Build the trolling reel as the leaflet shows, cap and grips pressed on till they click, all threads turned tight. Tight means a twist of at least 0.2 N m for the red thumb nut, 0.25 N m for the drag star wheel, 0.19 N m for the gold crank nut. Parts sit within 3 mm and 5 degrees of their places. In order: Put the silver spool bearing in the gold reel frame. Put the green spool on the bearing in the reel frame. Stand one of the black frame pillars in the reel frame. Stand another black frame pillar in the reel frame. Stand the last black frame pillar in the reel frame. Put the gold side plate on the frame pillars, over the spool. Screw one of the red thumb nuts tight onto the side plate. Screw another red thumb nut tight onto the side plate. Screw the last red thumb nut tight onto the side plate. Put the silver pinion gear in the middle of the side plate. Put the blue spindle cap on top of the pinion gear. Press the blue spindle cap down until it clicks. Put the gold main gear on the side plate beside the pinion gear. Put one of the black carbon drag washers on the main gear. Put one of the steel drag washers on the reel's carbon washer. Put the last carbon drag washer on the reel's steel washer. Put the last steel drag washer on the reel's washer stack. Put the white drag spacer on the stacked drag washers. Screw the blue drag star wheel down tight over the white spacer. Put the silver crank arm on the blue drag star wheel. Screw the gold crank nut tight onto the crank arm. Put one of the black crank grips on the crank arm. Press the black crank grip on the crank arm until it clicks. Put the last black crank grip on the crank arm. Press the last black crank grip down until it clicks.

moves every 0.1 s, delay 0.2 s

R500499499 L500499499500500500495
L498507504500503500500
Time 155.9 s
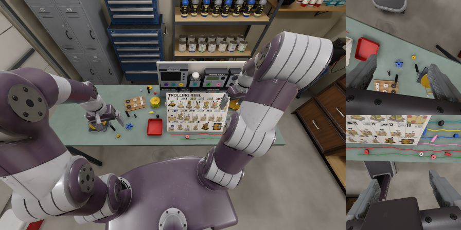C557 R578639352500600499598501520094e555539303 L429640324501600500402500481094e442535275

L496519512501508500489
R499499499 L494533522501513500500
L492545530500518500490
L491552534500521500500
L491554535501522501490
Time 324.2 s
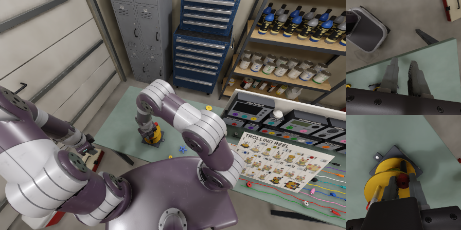C557 R466695333500600499419500441023e491575313 L399670304500600500434500575022e420548283

hold
R502500500500500500500
hold
hold
R502500499500525500500
R502500499500550500500
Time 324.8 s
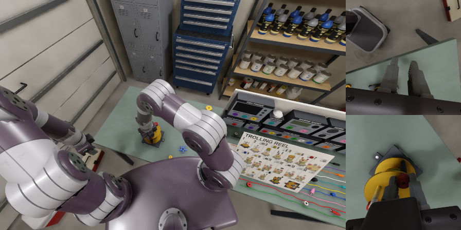C557 R466695333499600500419499441023e491575313 L399670304500600500434500575022e420548283

R502500499499559500500
R501500499499559500500
R501500499500560501500
R501500499500560501500
R501500499499560501500
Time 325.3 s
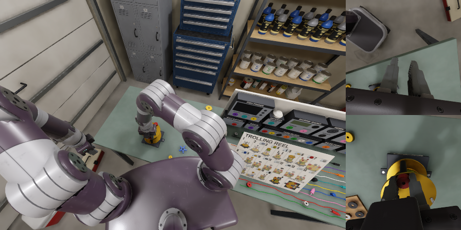C557 R466695333500600500401500517023e491575313 L399670304500600500434500575022e420548283

R501500500499560501500
R500500500500560501500
R500500500500560501500
R500500500500560501500
R500500500500560501500
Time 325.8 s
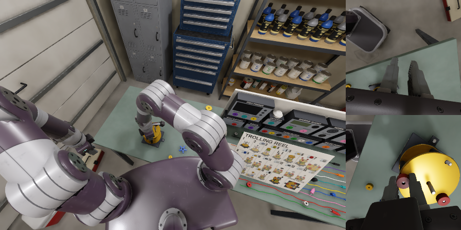C557 R467695333501600500473500596023e491575313 L399670304500600500434500575022e419548283

R500500501500560501500
R500500501500560501500
R500500501500560501500
R500500501500560501500
R500499501500560501500
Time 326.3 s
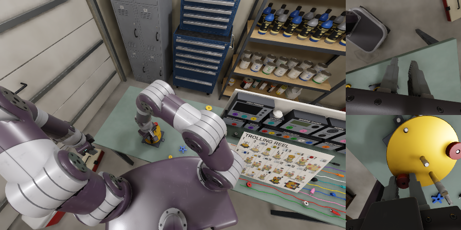C557 R466695333501600500581499558023e491576313 L399670304500600500434500575022e420548283

R501499501500560501500
R501499501500560501500
R501499501501560501500
R501499501501560501500
R502499501500560501500
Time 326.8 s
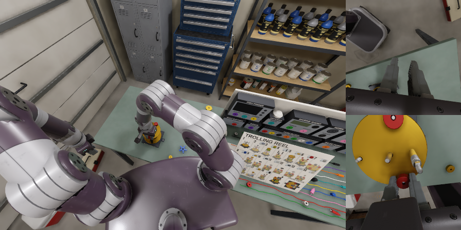C557 R467695333501600499593499462023e491576313 L399670304500600500434500575022e420548283

R502499501500560501500
R502499501501560501500
R502499501501560500500
R502499500500556500500
R502499500500535500500
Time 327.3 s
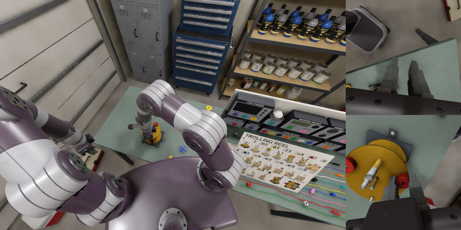C557 R466695333500600499507499400023e491576313 L399670304500600500434500575022e420548283

R502499500500513500500
hold
hold
R502499500501476500510
R502499500501453500509
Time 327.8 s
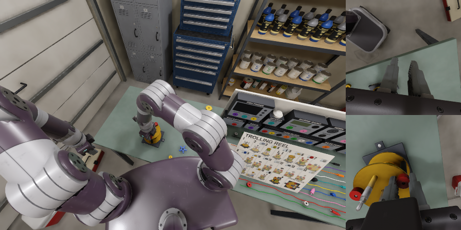C557 R466695333500600499454499411023e491576313 L399670304500600500434500575022e420548283

R502499500500443500500
R502499500500442500500
R502499500501442500500
R502499501501442500500
R502499500501443499500
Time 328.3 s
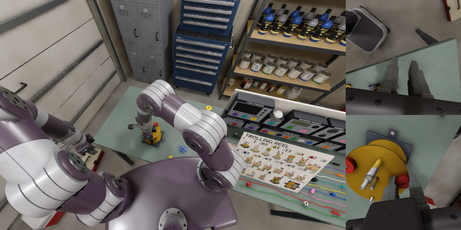C557 R466695333500600499538499407032e491576313 L399670304500600500434500575022e420548283

R501499499501444499500
R500499499500444500500
R501499499500443500500
R502499499500443500500
R501499499500444500500
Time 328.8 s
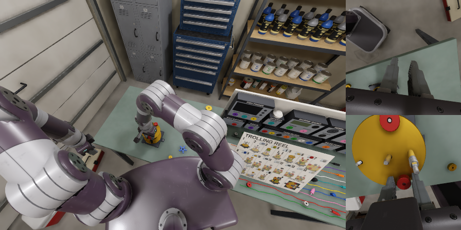C557 R466695333500600500597500478032e491576313 L399670304500600500434500575022e420548283

R501500500501444500500
R501500500501443500500
R501499499501443499500
R501499499501444499500
R501499499500444500500
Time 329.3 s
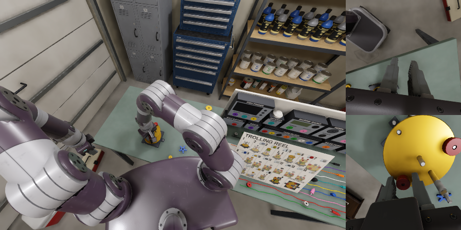C557 R466695333500600500567500574032e491576313 L399670304500600500434500575022e420548283

R502499499500443500500
R502499499501443500500
R501499499501443500500
R501499499500444499500
R501499500500444499500
